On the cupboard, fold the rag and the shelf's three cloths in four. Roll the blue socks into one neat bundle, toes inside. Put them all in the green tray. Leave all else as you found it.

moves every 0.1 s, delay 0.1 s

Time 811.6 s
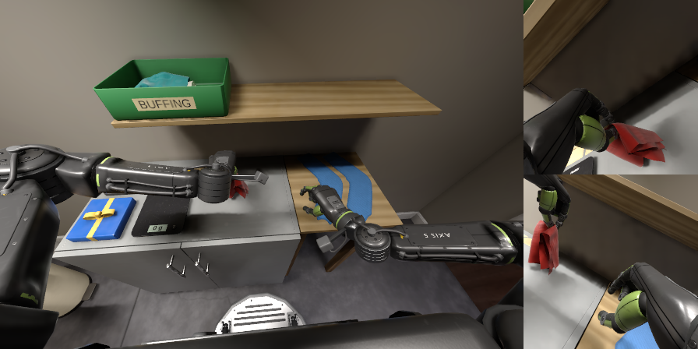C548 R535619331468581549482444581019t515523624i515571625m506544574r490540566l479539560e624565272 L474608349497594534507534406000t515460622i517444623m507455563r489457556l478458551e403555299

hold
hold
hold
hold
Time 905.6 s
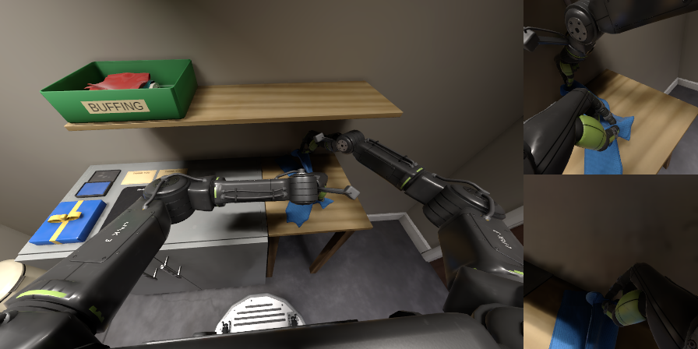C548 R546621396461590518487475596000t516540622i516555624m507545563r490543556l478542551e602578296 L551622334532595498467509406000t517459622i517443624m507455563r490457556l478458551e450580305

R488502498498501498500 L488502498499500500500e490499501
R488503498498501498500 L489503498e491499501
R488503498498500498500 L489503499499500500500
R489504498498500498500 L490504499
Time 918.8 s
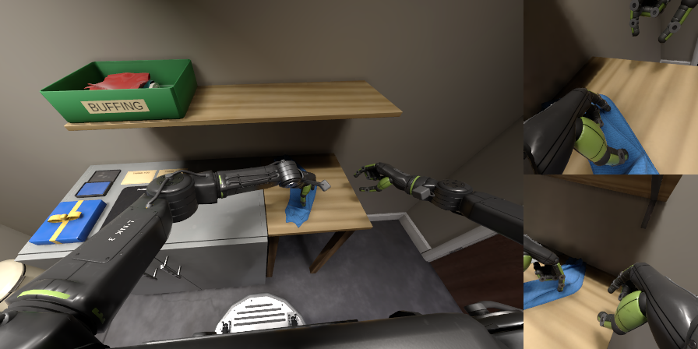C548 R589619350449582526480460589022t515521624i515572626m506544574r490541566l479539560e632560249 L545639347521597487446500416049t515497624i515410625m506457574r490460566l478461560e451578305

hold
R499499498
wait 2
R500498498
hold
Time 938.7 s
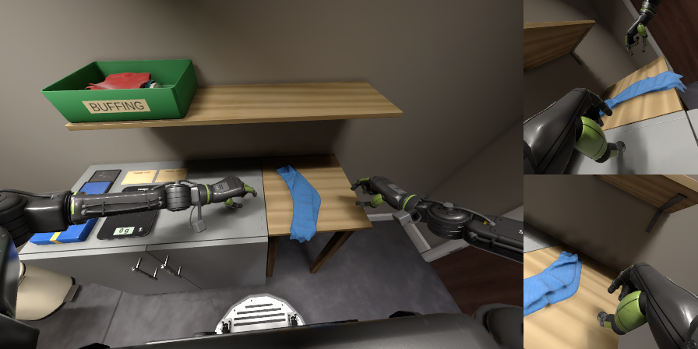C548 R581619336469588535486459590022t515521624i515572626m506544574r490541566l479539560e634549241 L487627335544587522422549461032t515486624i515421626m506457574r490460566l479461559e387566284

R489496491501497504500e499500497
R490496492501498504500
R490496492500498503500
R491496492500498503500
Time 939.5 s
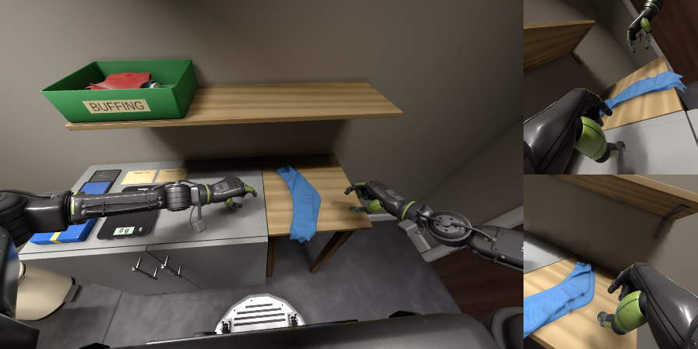C548 R573616330458584534484457589022t515521624i515572626m506544574r490541566l479539560e634550237 L487627335544587522422549461032t515486624i515421626m506457574r490460566l479461559e387566284

R495498496500499501500
Re500499500
R498498498
hold
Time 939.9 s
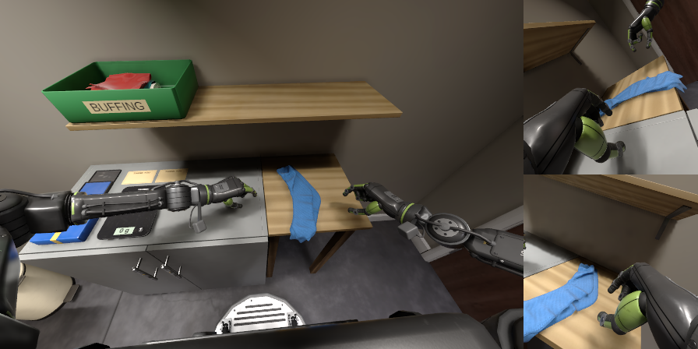C548 R572616329456584533484456588022t515521624i515572626m506544574r490541566l479539560e634551237 L487627335544587522422549461032t515486624i515421626m506457574r490460566l479461559e387566284

hold
hold
R498500497501500500500t500498500i500502500
R497501494502500500500t500496500i500505500
R495502491504501501500t500496500
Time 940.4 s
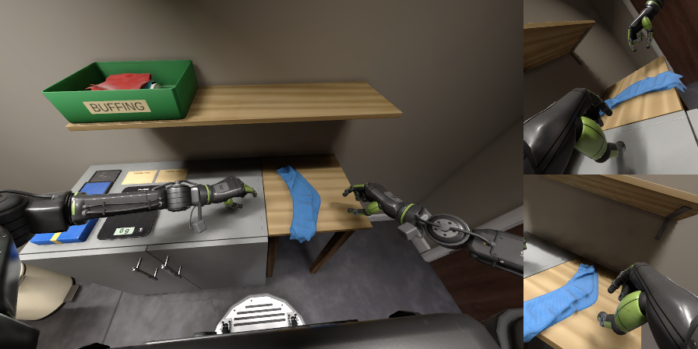C548 R571617328456583533484456588023t515521624i516573626m506544574r490541566l479539560e634551237 L487627335544587522422549461032t515486624i515421626m506457574r490460566l479461559e387566284

R494503488505502501500t500495500i500505500
R492504485507503501500
R490506483508503500500t500495500i499504500
R488507481508503500500
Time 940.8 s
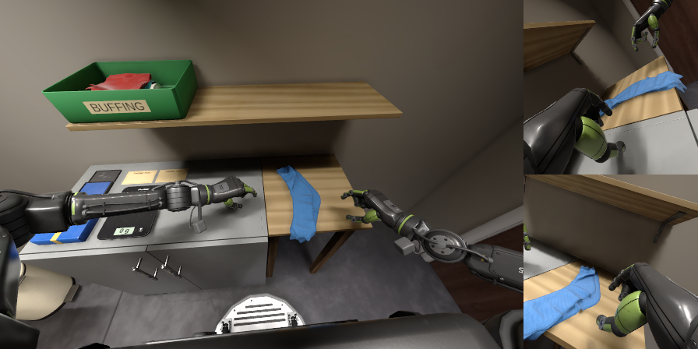C548 R569618324456580541487449585031t515515624i516579626m506544574r490541566l479539560e633551235 L487627335544587522422549461032t515486624i515421626m506457574r490460566l479461559e387566284

R488507480508503501500t500495500i500505500
R488508480509503501500
R488509481509503500500t500495500i500505500
R488508483509503500500t500497500i500503500
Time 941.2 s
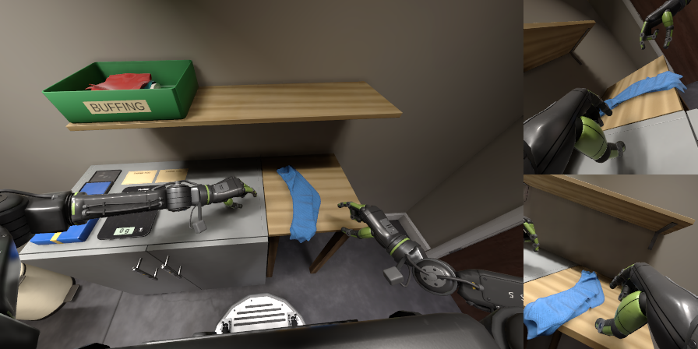C548 R565621317458575552490440579038t515510624i515583626m506544574r490541566l479539560e634553240 L487627335544587522422549461032t515486624i515421626m506457574r490460566l479461559e387566284

R488508484508503500500t500497500i500503500e497515529
R489509485507504500500e495522525 Le500499500
R488510486507505500500t500497500i500502500e494527521
R487512484508506500500t500498500e491534523
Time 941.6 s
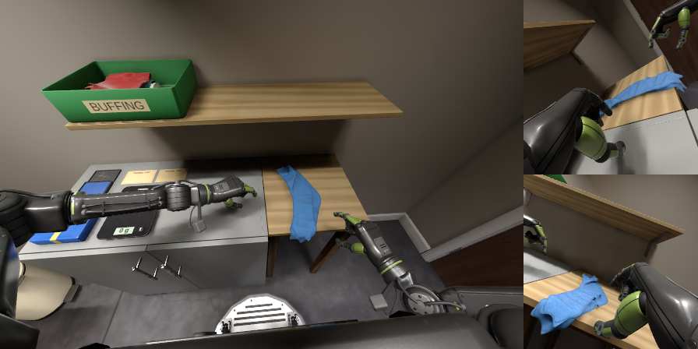C548 R560625310461568562494430571044t515506624i515588626m506544574r490541566l479539560e633558251 L487627335544587522422549461032t515486624i515421626m506457574r490460566l479461559e387566284

R487513484508506499500t500497500i500502500e489537519
R487512485508505498500
R486514485508506499500t500498500i500503500
R486514486507506499500e482539509
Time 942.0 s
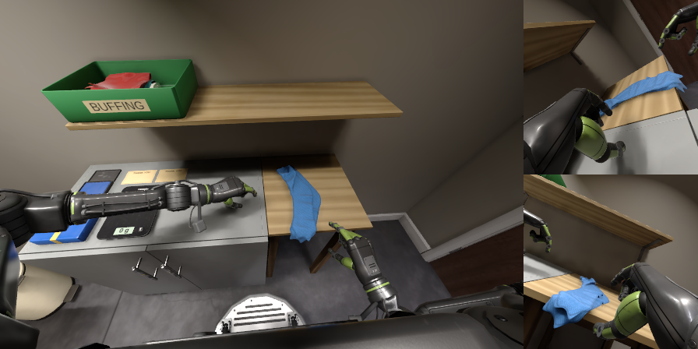C548 R554631303468559574499421562048t515503624i515590626m506544574r490541566l479539560e628574259 L487627335544587522422549461032t515486624i515421626m506457574r490460566l479461559e387566284

R486513487507506498500t500498500i500502500e482538500
R487513488507506498500t500498500e482535498
R487513490506506499500t500497500i500502500e482532495
R488512493505505499500e484527491
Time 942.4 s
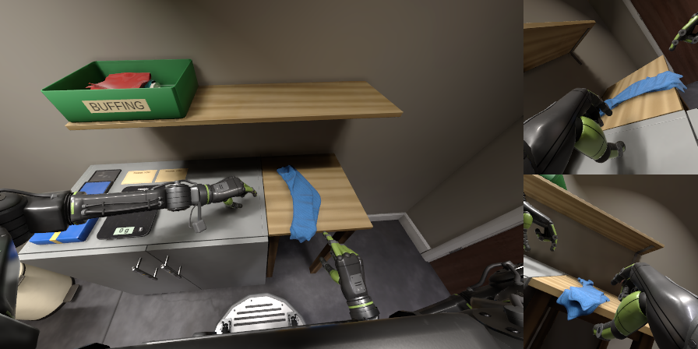C548 R549637298476551583502415553052t515501624i515592626m506544574r490541566l479539560e620591261 L487627335544587522422549461032t515486624i515421626m506457574r490460566l479461559e387566284

R489511495505504499500e486523489
R489510498505503499500e487520489
R490510501504503499500e488517489
R490510503503503499500e489515489
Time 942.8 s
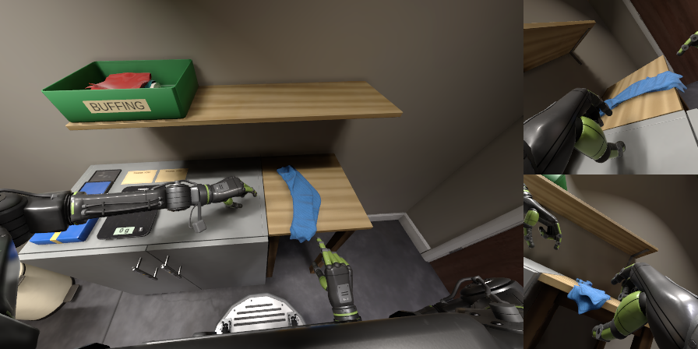C548 R544642297483544588505411545055t515499624i515594626m506544574r490541566l479539560e613602257 L487627335544587522422549461032t515486624i515421626m506457574r490460566l479461559e387566284

R491509504503502499500e489514490
R493507503503501499500e491510494
R495504502502501499500
R498501501
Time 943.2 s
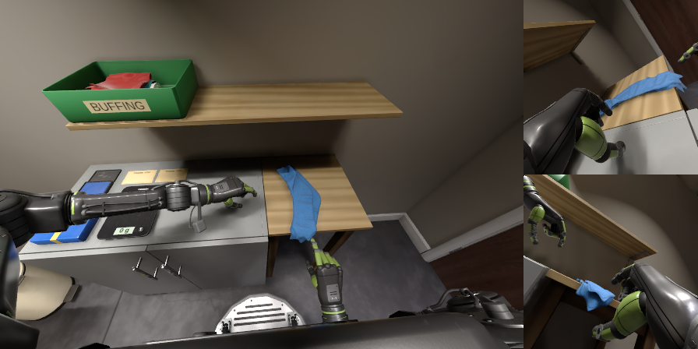C548 R541646298487540591505409541055t515499624i515594626m506544574r490541566l479539560e608608253 L487627335544587522422549461032t515486624i515421626m506457574r490460566l479461559e387566284

hold
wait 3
R500499500
R500500501
hold
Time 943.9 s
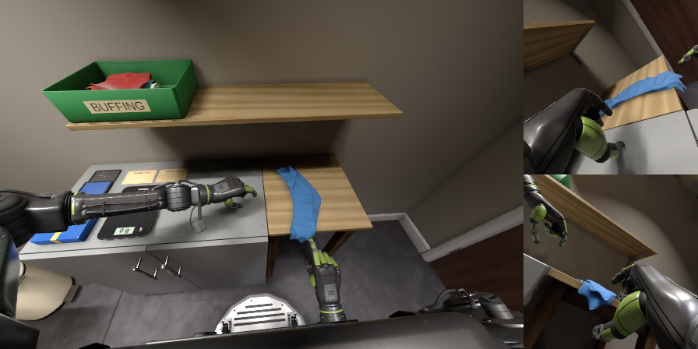C548 R540647299487539591505409540055t515499624i515594626m506544574r490541566l479539560e607609253 L488627335544587522422549461032t515486624i515421626m506457574r490460566l479461559e387566284

hold
hold
R500499504t500503500i500498500
R499500510t500508501i500494501m500499498r500500498l500500498
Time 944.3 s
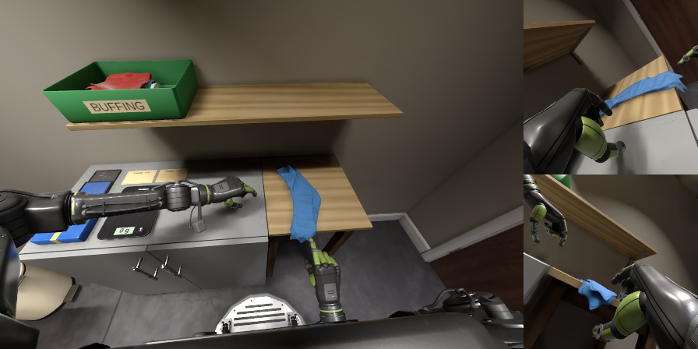C548 R540647299487539591505409540054t515499624i515594626m506544574r490541566l479539560e607609253 L488627335544587522422549461032t515486624i515421626m506457574r490460566l479461559e387566284

R498502516500501501500t500502500i500499500m500499500r500499500l501500500
R497502520t500499500i500502500m500500501r500500501l500500501
R497502520t500496499i500503499r500500501l500500501
R498501518t500499500i500502500
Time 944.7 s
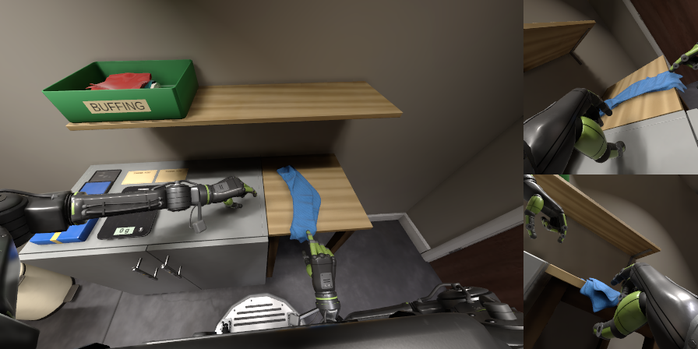C548 R539648307488539591506409540051t515502625i515593626m506543574r490540566l479539560e606609256 L487627335544587522422549461032t515486624i515421626m506457574r490460566l479461559e387566284

R499500514t500505500i500497500m500500499r500500499l500500499
R499499512t500501500i500498500m501500500r500500499l501500500
R499498510t500503500i500497500
R500498507t500499500m500500501r500500501
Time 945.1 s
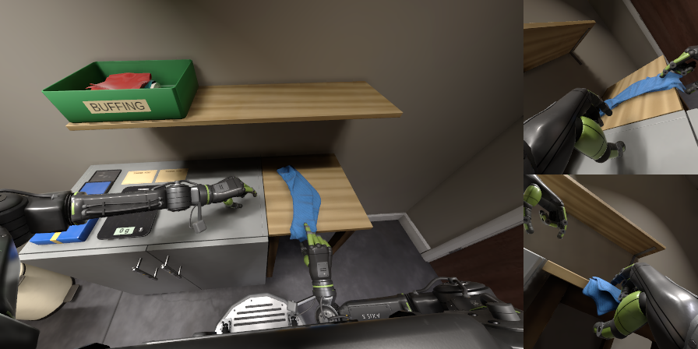C548 R539648313488539591506409540048t515504625i515591626m506544574r490540566l479539559e605609258 L487627335544587522422549461032t515486624i515421626m506457574r490460566l479461559e387566284

R500498505t500504500i500498500m499500500r499500500
R500498503t500501500i500498500r500500501
R500498501t500503500r500500499
R500497500t500502500i500498500r501500500
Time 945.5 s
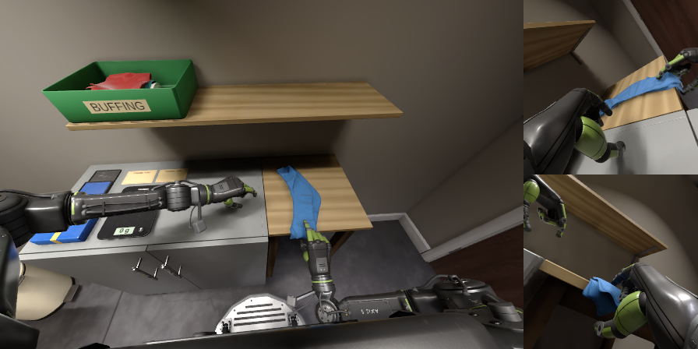C548 R539648316488539591506409540045t515506625i515589626m506544574r490540566l479539560e606609259 L487627335544587522422549461032t515486624i515421626m506457574r490460566l479461559e387566284

R500497499i500497500
R500497498t500504500
R500497498t500503500i500497500r499500500
R499496498t500503500i500497500
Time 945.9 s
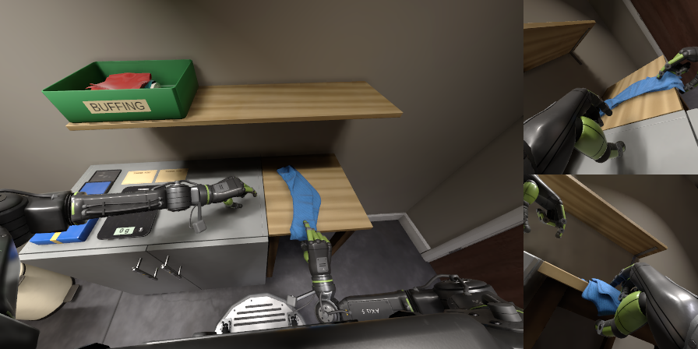C548 R539647316488539591506409540041t515508625i515586626m506544574r491540566l479539560e606608259 L487627335544587522422549461032t515486624i515421626m506457574r490460566l479461559e387566284

R499496498t500503500i500497500
R500496498t500503500i500497500
R500497498t500503500i500497500
R500497498t500503500i500496500
